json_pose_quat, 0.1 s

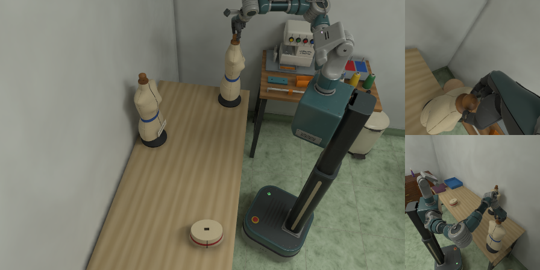R 561 -258 1241, -6 7 -100, 73 -68 -9, 22, tips 15 21 124, 15 72 125, 6 45 63, -10 43 55, -22 42 50. Base. Camera -2 988 2113, 33 -54 -78, -85 -52 0
{"arm": {"position": [0.561, -0.258, 1.241], "rotation": [0.042, -0.916, -0.399, 0.014], "gripper": 0.022, "thumb": [0.015, 0.021, 0.124], "index": [0.015, 0.072, 0.125], "middle": [0.006, 0.045, 0.063], "ring": [-0.010, 0.043, 0.055], "little": [-0.022, 0.042, 0.050]}, "base": [0.000, 0.000, 0.000]}

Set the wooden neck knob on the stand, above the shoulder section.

{"arm": {"position": [0.562, -0.257, 1.241], "rotation": [0.090, -0.794, -0.598, 0.064], "gripper": 0.025, "thumb": [0.015, 0.019, 0.124], "index": [0.016, 0.075, 0.125], "middle": [0.006, 0.044, 0.070], "ring": [-0.010, 0.041, 0.061], "little": [-0.021, 0.040, 0.055]}}
